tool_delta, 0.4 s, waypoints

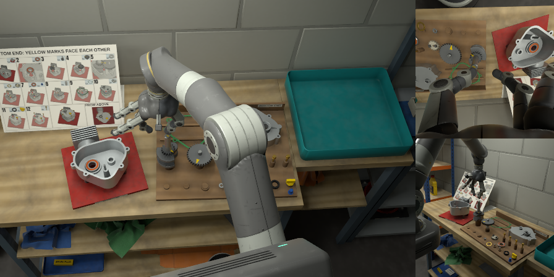R -97 1199 810, -5 100 0, -100 -5 0, 33, tips 0 -29 176, 30 125 156, 0 27 178, -30 125 156. Base. Camera 1441, 4 84 54, 100 -4 0

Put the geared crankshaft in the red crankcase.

R497475512505500500501t500500500i500500501m500500500r500500501
